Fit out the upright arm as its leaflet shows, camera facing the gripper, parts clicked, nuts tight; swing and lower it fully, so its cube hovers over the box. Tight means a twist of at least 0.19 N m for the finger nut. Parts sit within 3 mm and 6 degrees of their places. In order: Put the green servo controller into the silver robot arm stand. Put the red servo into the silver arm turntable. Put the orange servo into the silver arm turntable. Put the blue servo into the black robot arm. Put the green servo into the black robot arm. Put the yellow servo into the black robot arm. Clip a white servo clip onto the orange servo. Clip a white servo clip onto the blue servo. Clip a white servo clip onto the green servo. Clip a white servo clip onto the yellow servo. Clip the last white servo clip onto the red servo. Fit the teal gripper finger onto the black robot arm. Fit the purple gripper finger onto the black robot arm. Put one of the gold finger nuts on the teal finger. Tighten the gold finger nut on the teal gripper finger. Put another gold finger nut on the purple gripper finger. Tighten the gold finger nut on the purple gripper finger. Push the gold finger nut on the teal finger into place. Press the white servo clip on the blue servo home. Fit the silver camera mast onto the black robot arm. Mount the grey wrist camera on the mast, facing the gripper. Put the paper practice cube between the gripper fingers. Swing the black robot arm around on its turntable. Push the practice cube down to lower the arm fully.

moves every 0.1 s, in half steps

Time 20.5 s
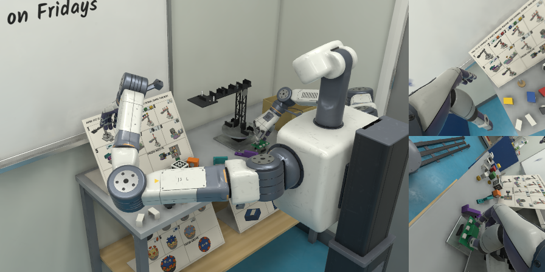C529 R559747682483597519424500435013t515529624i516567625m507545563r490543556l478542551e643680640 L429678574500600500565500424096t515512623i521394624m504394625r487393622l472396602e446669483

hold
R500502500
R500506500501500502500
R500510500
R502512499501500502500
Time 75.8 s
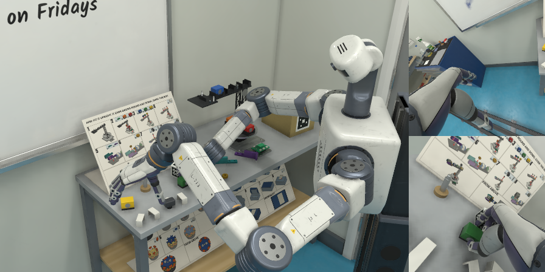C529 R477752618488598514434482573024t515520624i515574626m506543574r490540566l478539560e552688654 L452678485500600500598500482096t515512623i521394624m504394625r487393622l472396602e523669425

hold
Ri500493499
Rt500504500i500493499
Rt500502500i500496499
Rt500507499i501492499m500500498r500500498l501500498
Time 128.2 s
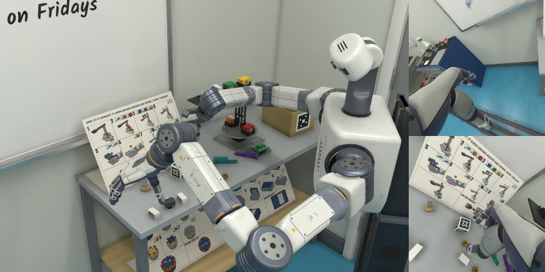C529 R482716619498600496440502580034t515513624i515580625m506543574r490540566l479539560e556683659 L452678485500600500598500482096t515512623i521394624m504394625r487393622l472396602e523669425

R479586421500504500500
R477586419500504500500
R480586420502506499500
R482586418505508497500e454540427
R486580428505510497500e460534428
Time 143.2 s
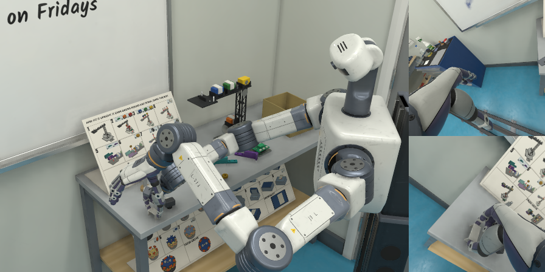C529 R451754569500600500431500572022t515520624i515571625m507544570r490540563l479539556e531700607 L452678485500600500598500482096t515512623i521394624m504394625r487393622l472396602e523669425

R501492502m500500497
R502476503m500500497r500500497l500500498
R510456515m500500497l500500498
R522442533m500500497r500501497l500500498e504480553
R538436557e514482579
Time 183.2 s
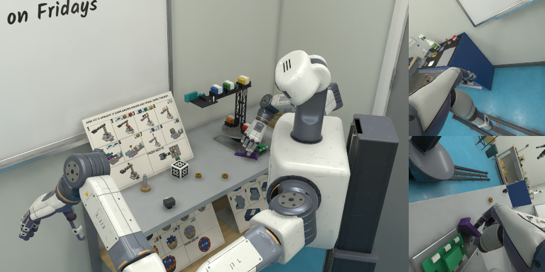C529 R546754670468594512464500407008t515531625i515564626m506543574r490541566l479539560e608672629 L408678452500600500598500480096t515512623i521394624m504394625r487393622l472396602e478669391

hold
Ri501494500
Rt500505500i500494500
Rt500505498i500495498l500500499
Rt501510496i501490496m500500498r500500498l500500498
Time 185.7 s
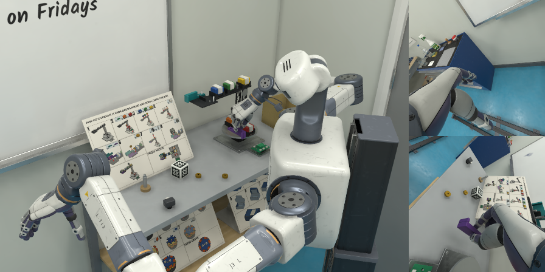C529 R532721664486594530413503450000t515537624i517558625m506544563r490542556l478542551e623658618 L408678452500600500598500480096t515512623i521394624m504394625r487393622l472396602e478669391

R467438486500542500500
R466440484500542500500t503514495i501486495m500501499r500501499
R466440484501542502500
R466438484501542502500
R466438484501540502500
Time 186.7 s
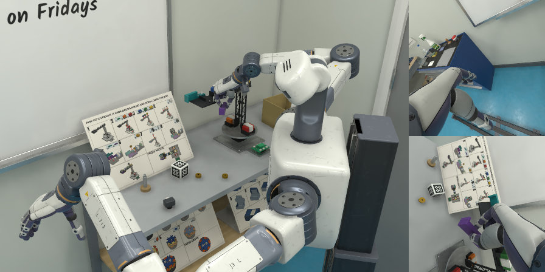C529 R515691657509594533402503519000t516537624i516559625m507545562r490543555l478542551e614632619 L408678452500600500598500480096t515512623i521394624m504394625r487393622l472396602e478669391

R464446493501542502500
R462452494501542502500
R460456498501542502500
R456466503501542502500e434510541
R455474508500540500500
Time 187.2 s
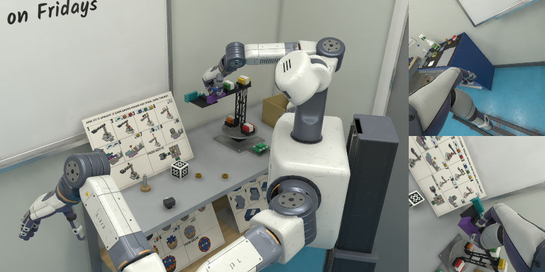C529 R506679656519594529415501552000t516537624i516559625m507545562r490543555l478542551e601631626 L408678452500600500598500480096t515512623i521394624m504394625r487393622l472396602e478669391

R451488516500540500500
R452498522501538502500
R458512520501532502500
R469514515501524502500
R486512507t501513495
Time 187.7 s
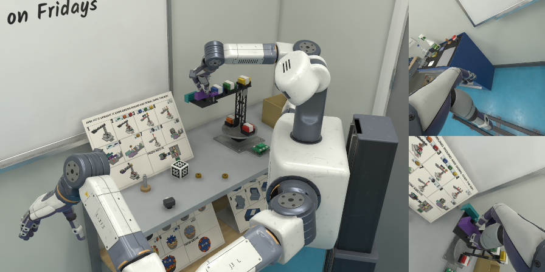C529 R496679660526594522434500575000t516537624i516559625m507545562r490543555l478542551e583635635 L408678452500600500598500480096t515512623i521394624m504394625r487393622l472396602e478669391

hold
R500500500
hold
hold
R499500498502498499500
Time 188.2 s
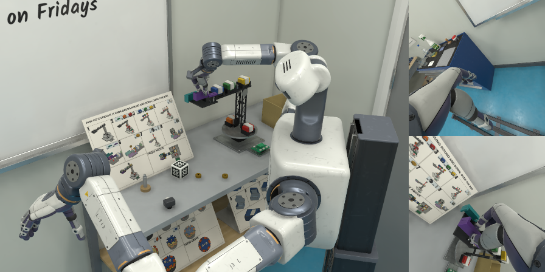C529 R495680660526594522435500576000t516537624i516558625m507545562r490543555l478542551e582635635 L408678452500600500598500480096t515512623i521394624m504394625r487393622l472396602e478669391

R502502496504496499500
R502506496506496498500
R501508497
R500512500500498500500
R500512500
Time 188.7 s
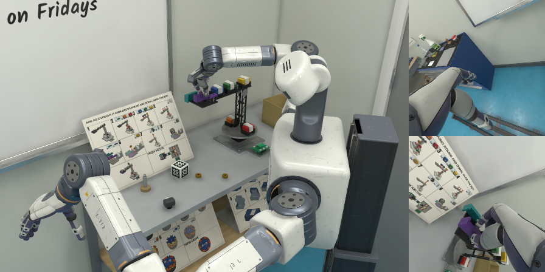C529 R495681660526593525433499574000t516537624i516558625m507545562r490543555l478542551e583636635 L408678452500600500598500480096t515512623i521394624m504394625r487393622l472396602e478669391

R500512500
R500512500
R500512500
R500512500t500513496
R500510500
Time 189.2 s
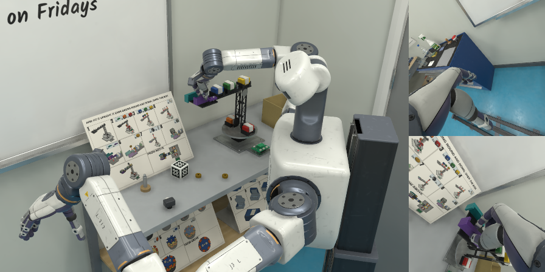C529 R495684660526593525433498574000t515537624i516558625m507545562r490543555l478542551e583637636 L408678452500600500598500480096t515512623i521394624m504394625r487393622l472396602e478669391

R500512500
R500512500
R500512500
R500508500
hold
hold
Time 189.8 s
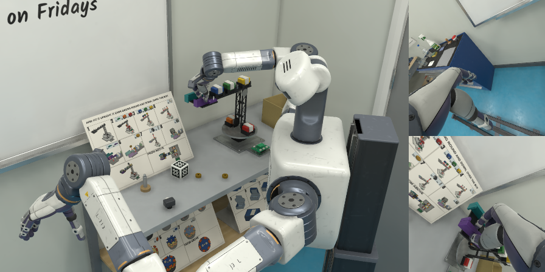C529 R495687660526593525433498574001t515536624i516559626m507545562r490543555l478542551e583638636 L408678452500600500598500480096t515512623i521394624m504394625r487393622l472396602e478669391

hold
Rt500506498i501493498
Rt500499500i500501500
Rt500497500i500502500
Rt500496500i499504500
Rt500488500i499511500m500499503r500498502l500499502
Rt500487500i499513500m500500504r500499503l500499503
Ri500509500m500499504r500498507l501498506
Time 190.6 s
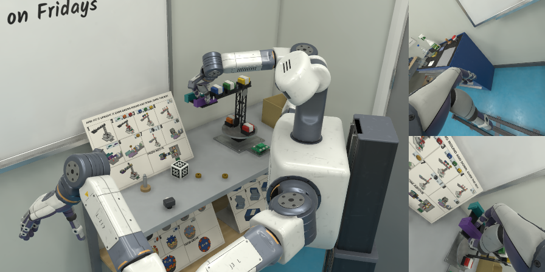C529 R495687660526593525433498574019t515524624i515571626m507545565r490541558l478541553e583638636 L408678452500600500598500480096t515512623i521394624m504394625r487393622l472396602e478669391

Rm500499507l500499504
Rm500499508r500499503
Rr500500502l500500502
Rm500500502r500500502
Rm500500501
R502486499r500500502l500500501
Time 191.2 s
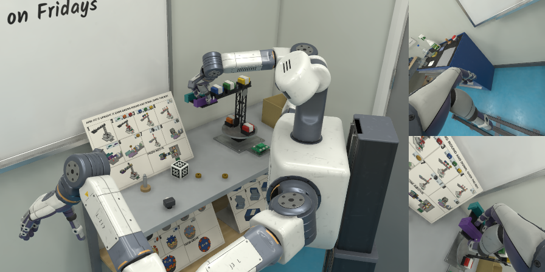C529 R495687660526593525433498574022t515521624i515572626m507544573r490540564l478540558e583638636 L408678452500600500598500480096t515512623i521394624m504394625r487393622l472396602e478669391

R505466497r500500502l500500501
R521450484495496503500
R541444468490492507500
R557470455484486513500l501499501e588478463
R561516450481484515500e597482455
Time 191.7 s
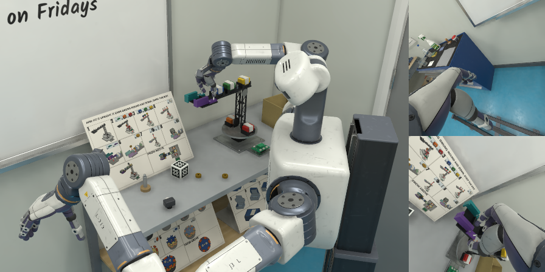C529 R502677654520596521429499571022t515521624i515573626m507544574r490540566l478540559e593634631 L408678452500600500598500480096t515512623i521394624m504394625r487393622l472396602e478669391

R551562454479484516500
R538590463481486515500
R525604469484488513500
R520604472487490509500
R518604473488492508500
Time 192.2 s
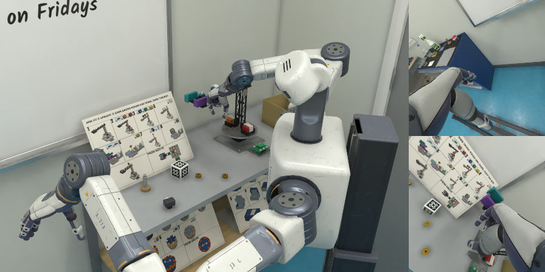C529 R510698644507599509421500562022t515521624i515573626m507544574r490540566l479539560e608634623 L408678452500600500598500480096t515512623i521394624m504394625r487393622l472396602e478669391

R517604475491494508500
R516606473493494507500
R516606470493494504500
R517606472495496503500
R517604472497498502500
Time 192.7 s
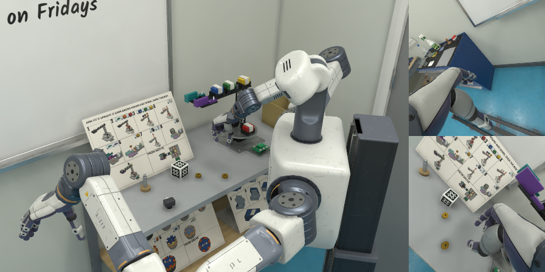C529 R514725637502600503418500558022t515521624i515573626m507544574r490540566l479539560e608638626 L408678452500600500598500480096t515512623i521394624m504394625r487393622l472396602e478669391

R516602473497498502500
R516602473497498502500
R513592477
R507574486498498501500
R504548492
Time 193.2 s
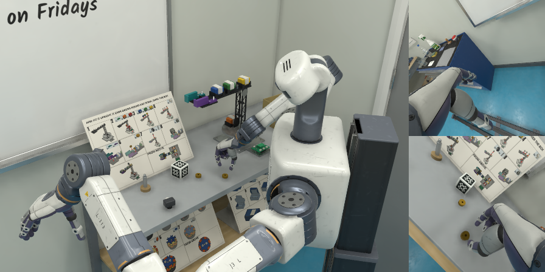C529 R518748631500600500418500557022t515521624i515573626m507544574r490540566l479539560e603649632 L408678452500600500598500480096t515512623i521394624m504394625r487393622l472396602e478669391

R502522499
hold
R500500500
hold
R500506500t500501500i500498500
R499526498500502500500t501506499i501493499m500500499r500500499l500500499
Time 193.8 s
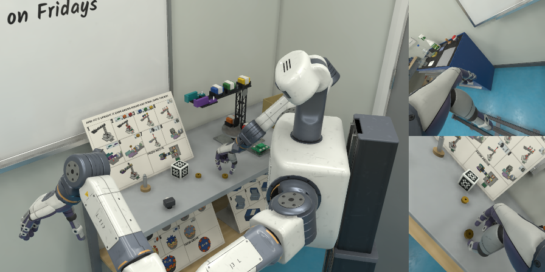C529 R518751631500600500417500556022t515521624i515572626m507544574r490540566l479539560e601651632 L408678452500600500598500480096t515512623i521394624m504394625r487393622l472396602e478669391

R499542496t500501500i500498500m500500501r499500500l500500501
R498532497t500506499i500494499m500500499r500500499l500500499
Rt500499500i499502500m500500501r500500501l500500501
R500502500
R502500499t500498501
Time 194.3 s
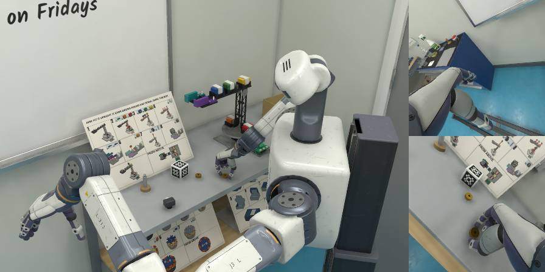C529 R518757630500600500418500557017t515524624i515569625m507543574r490540566l479539560e598654634 L408678452500600500598500480096t515512623i521394624m504394625r487393622l472396602e478669391

Ri500500501
Rt500504500i500496500
Rt500506500i500495500
Ri500493500
Rt500504500i500495500
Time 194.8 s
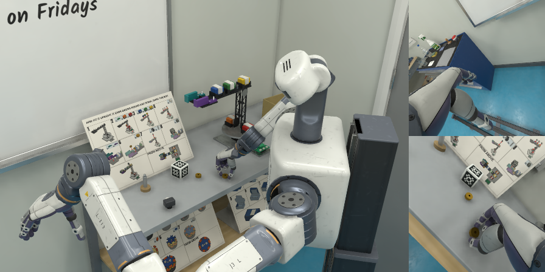C529 R518757630500600500418500557012t515528624i515566626m507544574r490540566l479539560e598654634 L408678452500600500598500480096t515512623i521394624m504394625r487393622l472396602e478669391

Rt500504500
Rt500503499i500496499r500500499l500500499
Rt500507498i501492498m500500498r500500498l500500498
Rt501511497i502488496m500500497r500500497l501500497
Rt501511497m500500497r500500497
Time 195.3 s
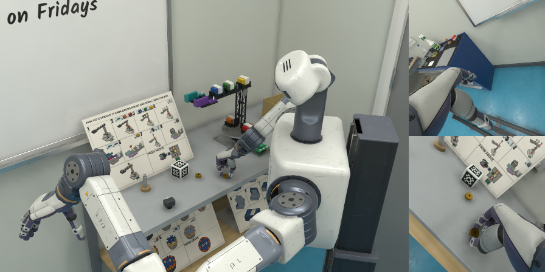C529 R518757630500600500418500557009t515529624i515563626m507544573r490540565l479539558e598654634 L408678452500600500598500480096t515512623i521394624m504394625r487393622l472396602e478669391

Rt501512497i502488496m500500497r500500497l501501497
Rt502513497i502489497m500500497r500500497
Rm500500497r500500497l500500498
R498490501m500500497r500500497l500500498
R499474503
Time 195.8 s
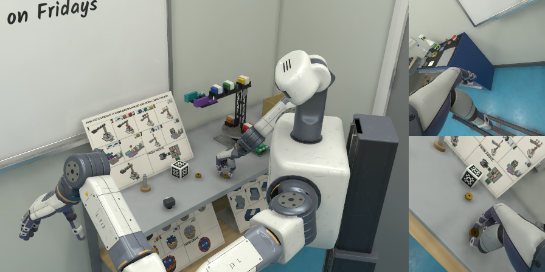C529 R518756630500600500418500557009t515530624i516563626m507544568r490540560l479540555e598654634 L408678452500600500598500480096t515512623i521394624m504394625r487393622l472396602e478669391

R499450510500504500500m500500497r500501497l500501498e529482483
R499426520500506500500
R497408531501508502500m500500497l500501498
R497398535501510502500m500500497r499501498
R495392539501510502500
